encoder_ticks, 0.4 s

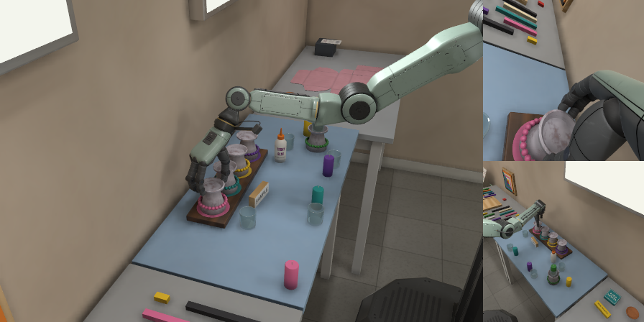R joints -23 48 50 26 -71 -46, 728 380 932, 0 0 -100, 40 92 0, 70, tips 20 10 149, 31 99 150, 8 100 150, -14 51 67. Torso joints 681. Base. Camera 151 1353 1699, 38 -77 -52, -90 -44 -1
1788,2594,2616,2342,1236,1523,70,20,10,149,31,99,150,8,100,150,-14,51,67,681,0,0,2048

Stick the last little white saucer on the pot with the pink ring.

1788,2593,2616,2342,1236,1523,76,20,6,149,31,102,150,8,104,150,-14,51,67,681,0,0,2048
